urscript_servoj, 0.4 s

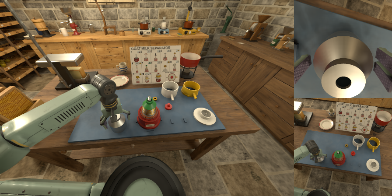R joints -91 100 78 134 75 92 120, 537 128 58, 0 0 -100, -27 96 0, 111. Torso joints 617. Base. Head -5 45. Camera 237 -7 529, 70 -6 -71, -9 -100 0
servoj([-1.5823, 1.7381, 1.3597, 2.3304, 1.3027, 1.6094, 2.0951])
rq_move(20)
set_torso([0.617])
set_base([0.000, 0.000, 0.0000])
set_head([-0.0859, 0.7852])

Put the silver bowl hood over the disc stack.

servoj([-1.5822, 1.7371, 1.3596, 2.3304, 1.3035, 1.6103, 2.1040])
rq_move(112)
